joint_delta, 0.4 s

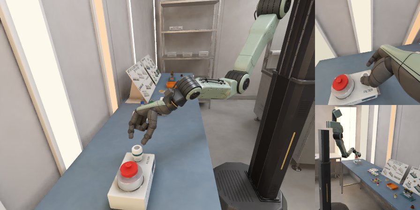R joints -43 32 73 -31 -64 92, 700 460 171, 34 51 -79, 84 -55 0, 26, tips 19 25 149, 20 88 151, 8 52 89, -14 48 79. Torso joints 758. Base. Camera 576 963 532, 8 -91 -41, -100 -7 -4

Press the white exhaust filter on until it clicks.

R508486655531381419516t500490500i500510500m500500500r500500500 B500500500
